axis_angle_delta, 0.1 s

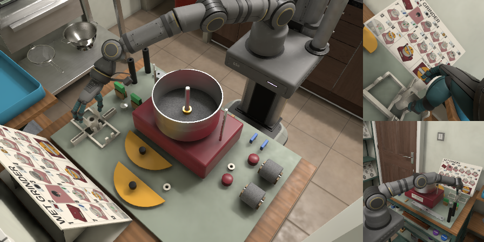R 707 -255 90, 26 0 -96, 96 0 26, 63, tips 13 2 104, 18 77 106, 3 77 105. Base. Camera 949 332 828, -45 -38 -81, -65 76 0

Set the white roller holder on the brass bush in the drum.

position: 0.0 0.0 -0.6; rotation: -0.20 -0.97 -0.14 0.1; gripper: 6.3; thumb: 0.0 0.0 0.0; index: 0.0 0.0 0.0; middle: 0.0 0.0 0.0
